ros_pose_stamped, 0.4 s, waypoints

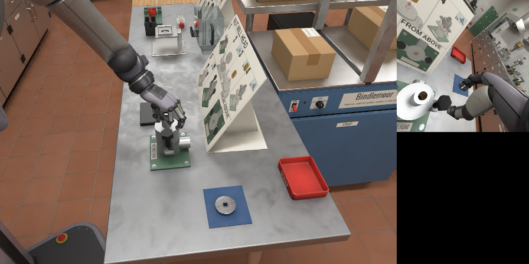R 458 -218 975, 0 0 -100, 54 -84 0, 45, tips 13 10 104, 20 68 106, 5 69 105, -9 34 55. Base. Camera 171 -750 1491, 43 60 -68, 81 -59 -1
pose: {position: {x: 0.4581, y: -0.2178, z: 0.9749}, orientation: {x: 0.960, y: 0.280, z: 0.001, w: 0.002}}
gripper: {position: 0.0454}
thumb: {thumb_x: 0.0125, thumb_y: 0.0104, thumb_z: 0.1044}
index: {index_x: 0.0196, index_y: 0.0681, index_z: 0.1056}
middle: {middle_x: 0.0054, middle_y: 0.0687, middle_z: 0.1052}
ring: {ring_x: -0.0085, ring_y: 0.0342, ring_z: 0.0553}
base: {forward: 0.0000, left: 0.0000, turn_left: 0.000}

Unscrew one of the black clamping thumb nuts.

pose: {position: {x: 0.4563, y: -0.2139, z: 0.9698}, orientation: {x: 0.994, y: 0.107, z: 0.001, w: 0.001}}
thumb: {thumb_x: 0.0126, thumb_y: 0.0110, thumb_z: 0.1044}
index: {index_x: 0.0196, index_y: 0.0683, index_z: 0.1056}
middle: {middle_x: 0.0054, middle_y: 0.0680, middle_z: 0.1051}
